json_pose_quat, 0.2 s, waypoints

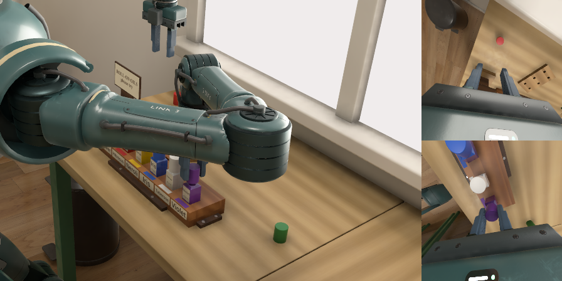R 344 -208 103, 0 0 -100, 99 -17 0, 25. L 566 229 166, 0 0 -100, 23 -97 0, 40. Base. Camera -242 -943 699, 57 67 -49, 79 -61 7
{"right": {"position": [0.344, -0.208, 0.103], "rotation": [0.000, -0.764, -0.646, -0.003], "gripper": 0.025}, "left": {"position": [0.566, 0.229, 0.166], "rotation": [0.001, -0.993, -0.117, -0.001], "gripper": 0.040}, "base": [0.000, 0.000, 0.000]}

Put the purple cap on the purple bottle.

{"right": {"position": [0.344, -0.208, 0.100], "rotation": [0.002, -0.908, -0.420, -0.006], "gripper": 0.000}}
